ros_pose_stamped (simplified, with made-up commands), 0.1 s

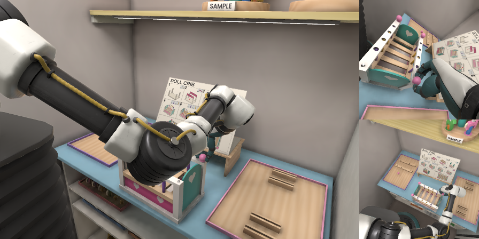R 427 -446 179, -1 -1 -100, 47 88 -1, 20, tips 15 29 124, 24 65 126, 7 64 126, -10 40 66, -22 39 59. Base. Camera -224 -593 601, 86 32 -40, 36 -93 3
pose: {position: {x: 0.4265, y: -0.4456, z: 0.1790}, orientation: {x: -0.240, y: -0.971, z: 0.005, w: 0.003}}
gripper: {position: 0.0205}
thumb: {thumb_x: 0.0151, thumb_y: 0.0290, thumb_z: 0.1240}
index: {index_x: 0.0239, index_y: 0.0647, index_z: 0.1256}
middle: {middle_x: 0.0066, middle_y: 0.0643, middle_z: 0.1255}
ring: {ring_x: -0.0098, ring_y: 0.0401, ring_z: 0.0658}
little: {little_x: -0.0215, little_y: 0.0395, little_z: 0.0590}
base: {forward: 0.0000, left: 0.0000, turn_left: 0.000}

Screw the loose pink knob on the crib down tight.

pose: {position: {x: 0.4249, y: -0.4457, z: 0.1785}, orientation: {x: -0.437, y: -0.900, z: 0.000, w: -0.001}}
gripper: {position: 0.0034}
thumb: {thumb_x: 0.0161, thumb_y: 0.0410, thumb_z: 0.1210}
index: {index_x: 0.0232, index_y: 0.0584, index_z: 0.1236}
middle: {middle_x: 0.0056, middle_y: 0.0563, middle_z: 0.1225}
ring: {ring_x: -0.0099, ring_y: 0.0401, ring_z: 0.0631}
little: {little_x: -0.0205, little_y: 0.0395, little_z: 0.0561}
